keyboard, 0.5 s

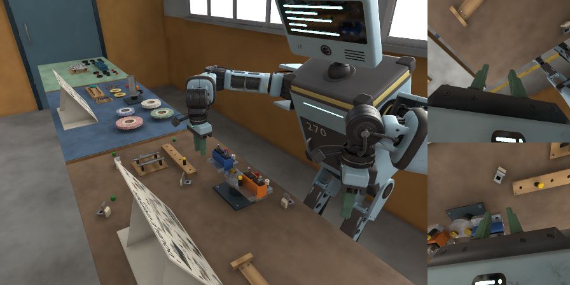R -70 554 994, 0 100 1, -52 -1 85, 33. L 297 472 556, -1 100 -1, 33 1 94, 44. Base. Camera 701, -2 47 88, 100 3 0

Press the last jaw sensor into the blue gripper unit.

R> a68 f34 w81
